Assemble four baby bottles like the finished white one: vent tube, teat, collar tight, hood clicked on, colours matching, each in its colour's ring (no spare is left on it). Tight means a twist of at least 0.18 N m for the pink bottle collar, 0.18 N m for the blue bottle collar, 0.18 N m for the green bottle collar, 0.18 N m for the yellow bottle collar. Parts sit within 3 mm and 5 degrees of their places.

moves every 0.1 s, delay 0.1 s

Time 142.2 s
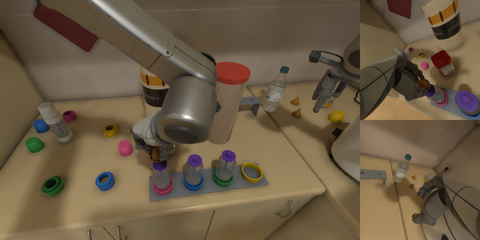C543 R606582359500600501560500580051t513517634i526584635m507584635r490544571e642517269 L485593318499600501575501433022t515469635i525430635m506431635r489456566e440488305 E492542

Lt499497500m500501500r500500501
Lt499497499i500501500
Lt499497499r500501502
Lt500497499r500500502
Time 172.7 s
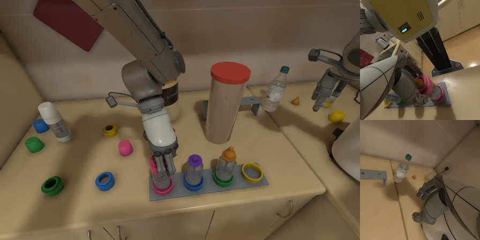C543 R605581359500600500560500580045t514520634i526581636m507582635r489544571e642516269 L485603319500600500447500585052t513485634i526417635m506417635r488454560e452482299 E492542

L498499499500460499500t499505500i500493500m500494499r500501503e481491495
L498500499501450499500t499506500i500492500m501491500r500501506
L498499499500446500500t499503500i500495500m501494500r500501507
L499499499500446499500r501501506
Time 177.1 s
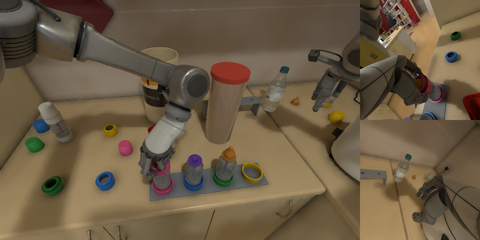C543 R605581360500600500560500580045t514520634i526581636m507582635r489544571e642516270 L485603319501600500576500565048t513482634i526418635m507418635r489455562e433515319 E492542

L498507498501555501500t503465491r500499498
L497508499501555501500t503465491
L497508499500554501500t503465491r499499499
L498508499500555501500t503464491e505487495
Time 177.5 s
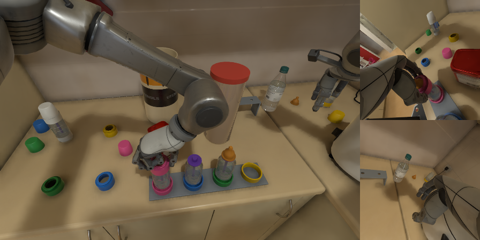C543 R605581360500600500560500580045t514520634i526581636m507582635r489544571e641516270 L484603319500600500599500488048t513482634i526419635m507418634r489454560e439509317 E492542

L497508499500555500500t503464491e499486493
L497508499500554500500t503464491
L497508499500554501500t503464491
L497508500500555501500t503464491
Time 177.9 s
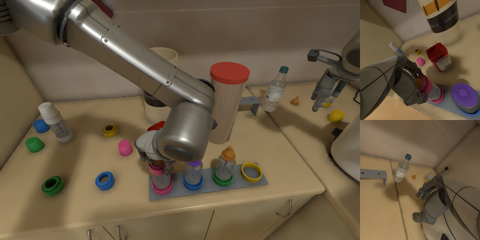C542 R605581360500600500560500580045t514520634i526581636m507582635r489544571e641516270 L484604319500600500559500419048t513482634i526419635m507418634r488454560e433501314 E492542

L497508500500555500500t503464491e464493491
L497508499500554500500t503464491e457495489
L497508499500554500500t503464491e451499487
L497508500500555500500t503465491e451500484
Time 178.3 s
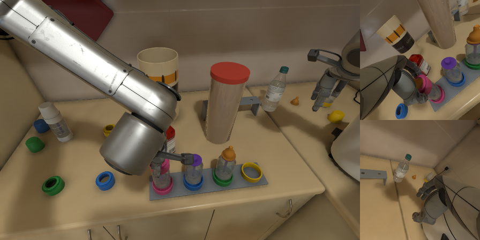C542 R605581360500600500560500580045t514520634i526581636m507582635r489544571e641516270 L485604320500600500480500402048t513482634i526419635m507418634r488454560e415497307 E492542

L497508500500551500500t503465491e462497483
L497508499500544499500t503464491e481492486
L498507500499536499500t503465491e499487490
L498508500499526500500t503465491e512486495
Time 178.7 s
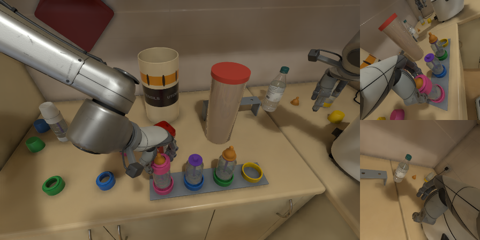C542 R606581360500600500560500580045t514520634i526581636m507582635r489544571e642516270 L485604319500600501423500436048t513482634i526419635m507418634r488454560e407491299 E492542

L497507500500516500500t503465490i498517496e514491499
L497507500500507500500t503465490e507499503
Lt503465491e501506505
L496507501499500500500t503465491
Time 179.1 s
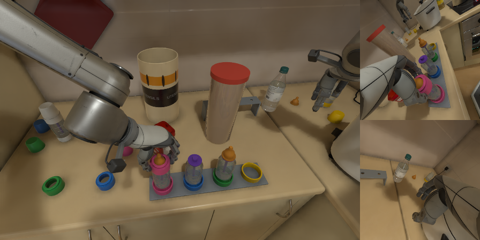C542 R605581360500600500560500580045t514520634i526581636m507582635r489544571e642516270 L485604319500600501415500447048t513482634i526419635m507418634r488454560e411486298 E492542

Lt503465491
Lt503465491
Lt503466492i498516497m499515496
L498504500t501483498i499508499m500507499
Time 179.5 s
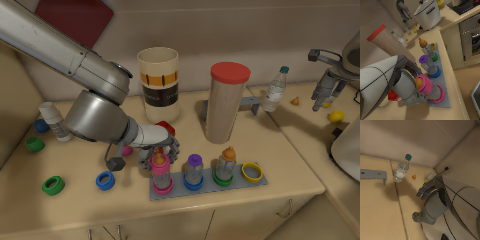C542 R605581360500600500560500580045t514520634i526581636m507582635r489544571e642516270 L485604320500600500415500447048t513482634i526419635m507418634r488454560e411486297 E492542

L497499500t500501500i500500501m500501500
L498498500i500499500m500499500
L499499499
L499499497500492500500t500499500i500499500m500499500
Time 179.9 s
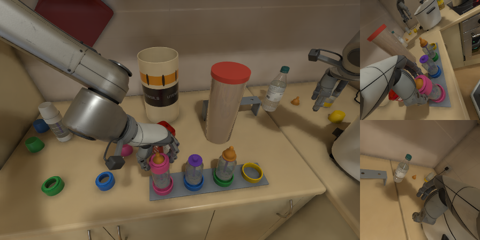C543 R606581359500600500560500580045t514520634i526581636m507582635r489544571e642516269 L485603319500600500415500447052t513485634i526417635m507417635r488454560e413484295 E492542

L499500497500480500500t500501500i500499500m500499500
L498500498500466500500t499505500i500495500m500495500r500501501e481532517
L498500499501455500500t499507500i500492500m500491500r500502505
L500500499501450500500t499504500m500493500r500501507e530515524
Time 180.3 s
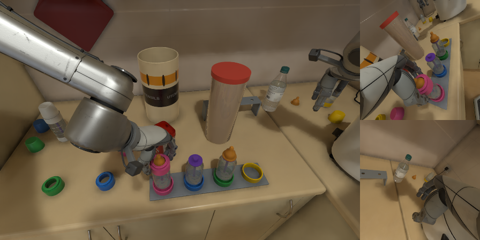C543 R606581359500600500560500580045t514520634i526581636m507582635r489544571e643516269 L485603319500600499449499414061t512489634i526412635m507412635r488455561e407495302 E492542

L501500499501448500500t500501500i500497500m500497500r501500507
L501500498501448501500r501501506e554505520
L500500498500449501500t500499500
L499500498500449501500r500501503
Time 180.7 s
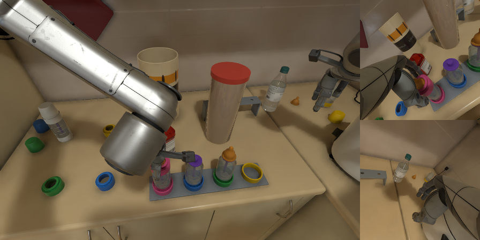C543 R606581359500600500560500580045t514520634i526581636m507582635r489544571e642516269 L484603319501600500525499403065t512490634i526409635m507408635r489456570e425499310 E492542

L498500498500448501500e541511511
L499500498500448501500
L500500498500448501500
L500501498499448501500
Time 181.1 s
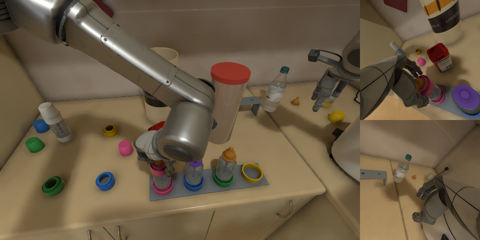C543 R605581359500600500560500580045t514520634i526581636m507582635r489544571e642516269 L484603319501600501586500450065t512490634i526409635m507408635r489456571e438504315 E492542

L499501499499448501500e509517508
L499500499500448500500
L500500499500448500500
L500500499500448500500
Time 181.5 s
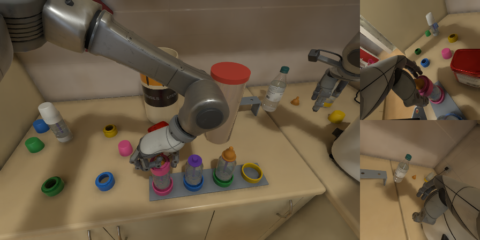C543 R605581359500600500560500580045t514520634i526581636m507582635r489544571e642516269 L484603318500600500597500526065t512490634i526409635m507408635r489456571e438511318 E492542

L500500499500448499500e482515505
L499500500500448499500
L499500500500448499500
L499500500500448499500e467508498
